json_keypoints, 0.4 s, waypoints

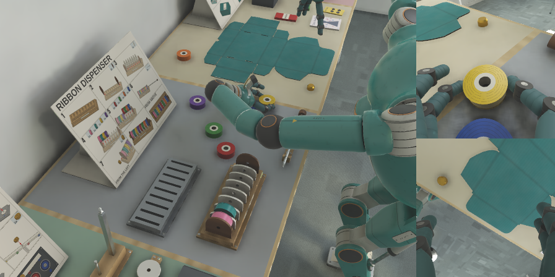R 379 -401 983, 0 0 -100, 57 -82 -1, 126, tips 0 -75 146, 12 74 147, -12 74 147. L 468 -134 802, -61 -64 -48, -66 74 -15, 62, tips 0 35 145, 12 -54 146, -12 -34 148. Base. Camera 284 1079 1750, 23 -69 -68, -95 -31 -1
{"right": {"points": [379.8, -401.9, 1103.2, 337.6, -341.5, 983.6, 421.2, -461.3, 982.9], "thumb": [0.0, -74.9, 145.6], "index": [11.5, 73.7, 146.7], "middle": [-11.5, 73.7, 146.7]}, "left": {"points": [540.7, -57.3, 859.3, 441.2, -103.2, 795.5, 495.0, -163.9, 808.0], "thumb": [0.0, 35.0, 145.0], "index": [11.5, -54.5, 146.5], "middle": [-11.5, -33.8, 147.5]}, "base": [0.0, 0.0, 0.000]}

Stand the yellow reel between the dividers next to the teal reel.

{"right": {"points": [379.8, -402.0, 1103.2, 337.7, -341.6, 983.6, 421.3, -461.4, 982.9], "middle": [-11.5, 73.6, 146.8]}, "left": {"points": [540.8, -57.4, 878.7, 446.0, -108.6, 816.0, 490.3, -158.6, 826.2], "thumb": [0.0, 26.4, 143.5], "index": [11.5, -54.7, 146.6], "middle": [-11.5, -17.9, 143.6]}}
